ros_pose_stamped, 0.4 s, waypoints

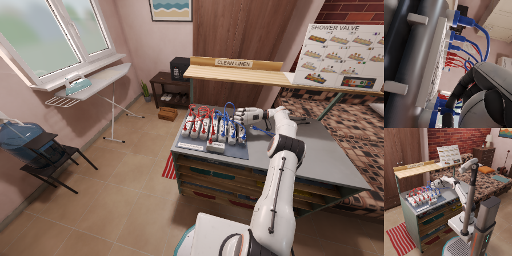R 800 62 958, 53 76 -38, -77 62 17, 0, tips 23 52 154, 26 80 157, 9 64 89, -14 61 80, -31 60 72. Base. Head 14 43. Camera 23 175 1541, 71 17 -69, 23 -97 0
pose: {position: {x: 0.7996, y: 0.0622, z: 0.9585}, orientation: {x: -0.315, y: 0.769, z: 0.304, w: 0.467}}
gripper: {position: 0.0000}
thumb: {thumb_x: 0.0227, thumb_y: 0.0518, thumb_z: 0.1543}
index: {index_x: 0.0258, index_y: 0.0798, index_z: 0.1566}
middle: {middle_x: 0.0092, middle_y: 0.0641, middle_z: 0.0892}
ring: {ring_x: -0.0142, ring_y: 0.0612, ring_z: 0.0795}
little: {little_x: -0.0313, little_y: 0.0597, little_z: 0.0723}
base: {forward: 0.0000, left: 0.0000, turn_left: 0.000}
head: {pan: 0.236, tilt: 0.757}

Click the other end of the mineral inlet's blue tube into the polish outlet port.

pose: {position: {x: 0.7995, y: 0.0620, z: 0.9526}, orientation: {x: -0.315, y: 0.769, z: 0.303, w: 0.466}}
thumb: {thumb_x: 0.0267, thumb_y: 0.0728, thumb_z: 0.1433}
index: {index_x: 0.0298, index_y: 0.0588, index_z: 0.1446}
middle: {middle_x: 0.0092, middle_y: 0.0634, middle_z: 0.0899}
ring: {ring_x: -0.0143, ring_y: 0.0615, ring_z: 0.0791}
little: {little_x: -0.0308, little_y: 0.0597, little_z: 0.0724}
